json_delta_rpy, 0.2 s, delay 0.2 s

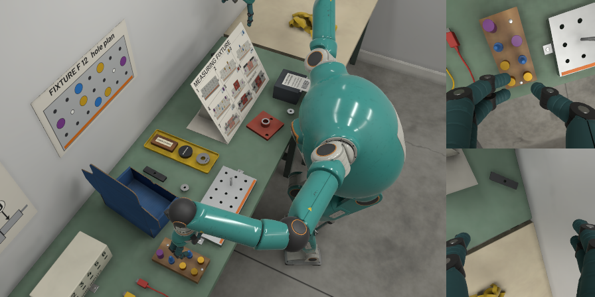R 424 -515 257, 32 -26 -91, 73 -55 41, 126, tips 0 -75 146, 12 74 147, -12 74 147. L 507 518 144, 2 -7 -100, -68 -73 4, 25, tips 0 22 145, 12 -21 147, -12 -21 147. Base. Camera 357 1015 1272, 5 -61 -79, -100 -8 -1

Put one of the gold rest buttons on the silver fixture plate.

{"left": {"position": {"x": 10.1, "y": 7.1, "z": -20.8}, "rotation": {"roll": 0.9, "pitch": 0.3, "yaw": -3.4}, "grip": 0.21}}
